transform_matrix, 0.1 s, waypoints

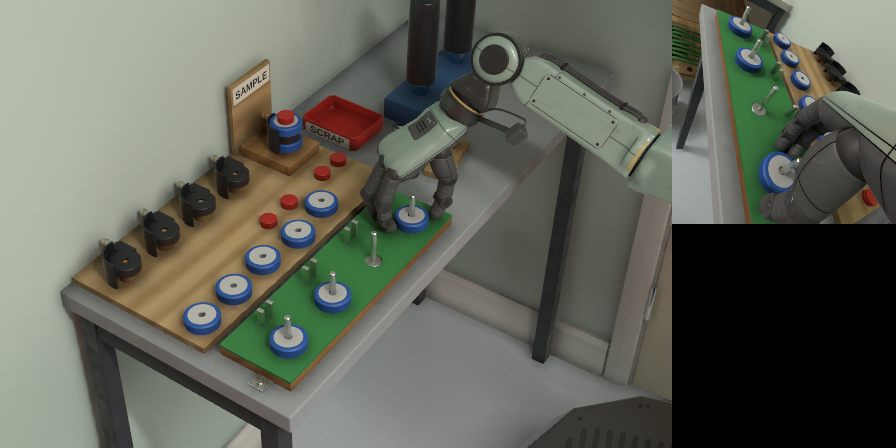R 460 -11 37, 0 0 -100, 84 54 0, 54, tips 20 20 149, 31 93 150, 8 93 150, -13 50 69. Base. Camera 195 1219 1071, 23 -73 -64, -96 -29 0
matrix: -0.537 0.844 -0.001 0.460 0.844 0.537 -0.003 -0.011 -0.002 -0.002 -1.000 0.037; gripper: 0.054; thumb: 0.020 0.020 0.149; index: 0.031 0.093 0.150; middle: 0.008 0.093 0.150; ring: -0.013 0.050 0.069
base: 0.000 0.000 0.000

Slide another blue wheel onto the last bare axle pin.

matrix: -0.529 0.849 -0.001 0.459 0.849 0.529 -0.003 -0.011 -0.002 -0.003 -1.000 0.038; gripper: 0.058; thumb: 0.020 0.018 0.149; index: 0.031 0.094 0.150; middle: 0.008 0.094 0.150; ring: -0.013 0.048 0.077
base: 0.000 0.000 0.001
